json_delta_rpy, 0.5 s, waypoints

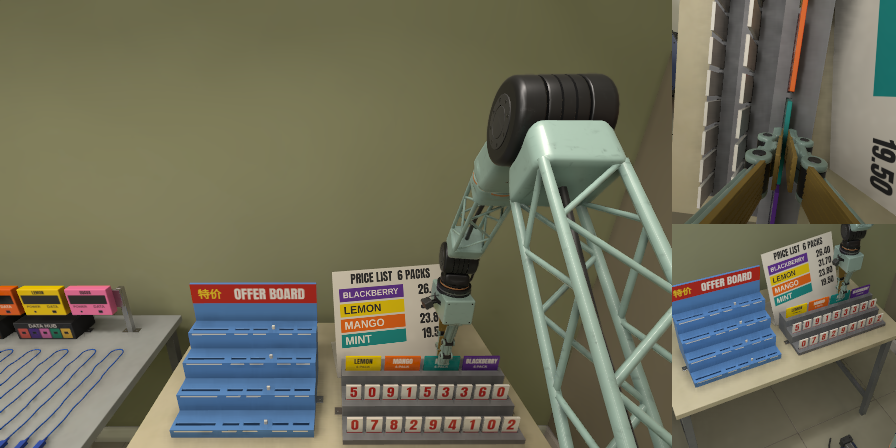R 821 -120 149, 0 0 -100, 100 1 0, 5. Base. Camera 73 210 857, 94 0 -34, 0 -100 0

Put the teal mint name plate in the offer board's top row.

{"arm": {"position": {"x": 0.1, "y": 0.5, "z": 25.5}, "grip": 0.00}, "base": {"forward": -0.1, "left": 0.0, "turn_left": 0.0}}
